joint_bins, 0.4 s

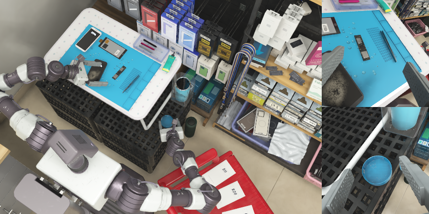R joints 38 46 -80 105 -6 -27 -121, 523 -86 546, 59 52 -62, 66 -75 0, 79. L joints 16 79 -6 135 -49 -4 -80, 470 247 831, 61 -56 -56, -61 -78 11, 104. Torso joints 505. Camera -63 -432 2473, 31 20 -93, 54 -84 -1

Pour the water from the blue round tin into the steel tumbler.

131 148 132 154 120 122 137 193 128 128 128 128 128 128 128 255 128
